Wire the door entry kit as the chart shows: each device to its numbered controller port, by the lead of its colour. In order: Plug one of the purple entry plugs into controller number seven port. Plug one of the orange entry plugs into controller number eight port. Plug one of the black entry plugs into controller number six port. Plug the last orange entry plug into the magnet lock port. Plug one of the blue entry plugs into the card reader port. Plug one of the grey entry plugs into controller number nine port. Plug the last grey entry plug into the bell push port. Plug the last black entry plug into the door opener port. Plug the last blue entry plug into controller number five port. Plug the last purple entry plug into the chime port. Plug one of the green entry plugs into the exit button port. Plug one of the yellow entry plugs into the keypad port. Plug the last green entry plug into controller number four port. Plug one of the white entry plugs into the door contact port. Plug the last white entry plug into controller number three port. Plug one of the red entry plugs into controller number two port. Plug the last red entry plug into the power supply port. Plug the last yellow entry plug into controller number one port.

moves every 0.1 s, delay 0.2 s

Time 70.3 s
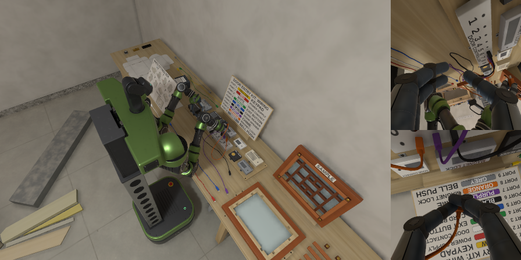C551 R556793497559567545447490584000t500494643i512498644m488515647e487800421 L504795528527577442596472506022t500520645i512481646m488481647e430804501

R517531509481502502500t500513493i500492496m500483493
R512534507484501504500t500508496i500496498m500488495
R508534504487501504500t500509496i500495498m500487495
R505530502489501504500t500512495i500493497m500484494
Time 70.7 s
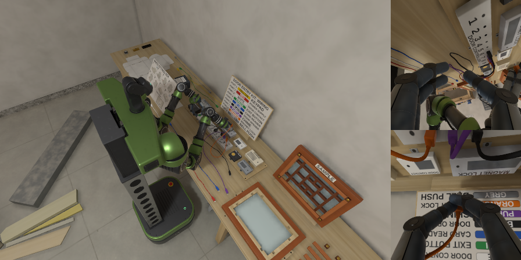C551 R564802501560576526449511585000t500494643i512499644m488515647e491795429 L504795528527577442596472506022t500520645i512481646m488481647e430804501

R502523500492500503500t500514493i500491496m500482493
Rt500509496i500496498m500487495
Rt500508496
R500501498500500501500
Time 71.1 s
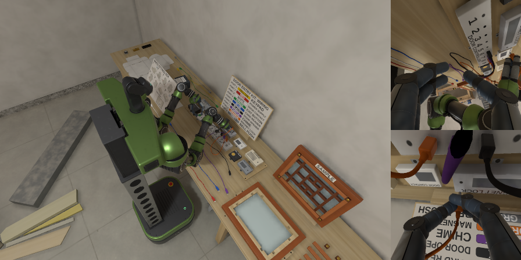C551 R565812502556581515449519584000t500494643i512498644m488515647e492793431 L504795528527577442596472506022t500520645i512481646m488481647e430804501

hold
R500499499
R499499499
R500502499503500500500
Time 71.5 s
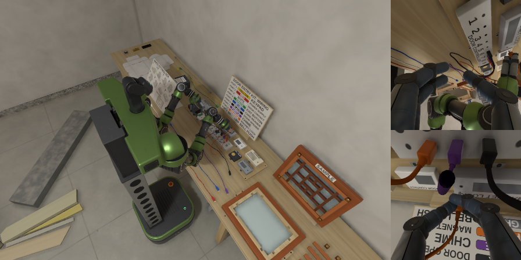C551 R565813502556582515449520584000t500494643i512499644m488515647e492793431 L504795528527577442596472506022t500520645i512481646m488481647e430804501

R500505498506500499500
R501507497
R500507498
R500507499
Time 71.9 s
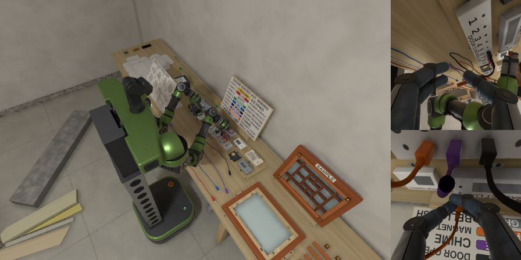C551 R565814502556581518449517584000t500494643i512499644m488515647e492794429 L504795528527577442596472506022t500520645i512481646m488481647e430804501

R500508499
R500508499
R500508499
R500507499
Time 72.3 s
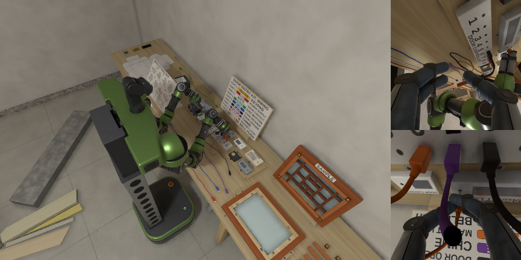C551 R566817502556580519449516585000t500494643i512499644m488515647e492795429 L504795528527577442596472506022t500520645i512481646m488481647e430804501

R500508499t500511495i500494497m500485495
R501509499t500514493i500492495m500483493
R501510499t500516492i500490495m500481493
R501510499t500518490i500489493m500480491
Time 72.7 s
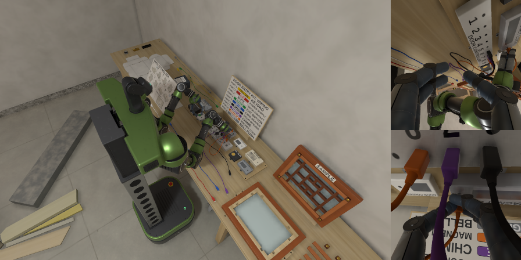C551 R566818502557580519449515585000t500494643i512498644m488515647e492795429 L504795528527577442596472506022t500520645i512481646m488481647e430804501

R501510499t500520488i500487492m500478490
R501510499t500521488i500487492m500477490
R501510499
hold
